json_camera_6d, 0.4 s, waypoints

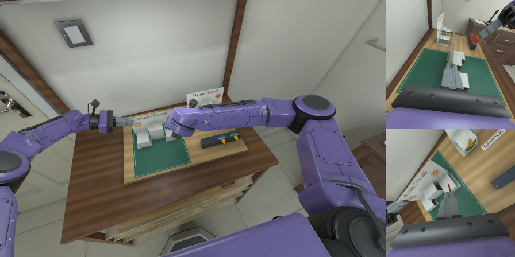R -67 -1 650, -20 9 98, 93 34 16, 1. L -286 -30 708, 90 0 43, 29 75 -60, 0. Base. Head -15 51. Camera 666, 0 -63 -78
{"right": {"position": [-0.067, -0.001, 0.650], "rotation": [0.322, -0.935, 0.151, 0.926, 0.344, 0.156], "gripper": 0.001}, "left": {"position": [-0.286, -0.030, 0.708], "rotation": [0.325, -0.665, -0.673, 0.289, 0.747, -0.599], "gripper": 0.000}, "base": [0.000, 0.000, 0.000], "head": [-0.259, 0.894]}

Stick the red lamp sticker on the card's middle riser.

{"right": {"position": [-0.127, -0.003, 0.664], "rotation": [0.779, -0.451, 0.435, 0.571, 0.797, -0.197], "gripper": 0.000}, "left": {"position": [-0.286, -0.028, 0.710], "rotation": [0.325, -0.664, -0.674, 0.284, 0.748, -0.600], "gripper": 0.000}, "base": [0.000, 0.000, -0.001], "head": [-0.242, 0.895]}
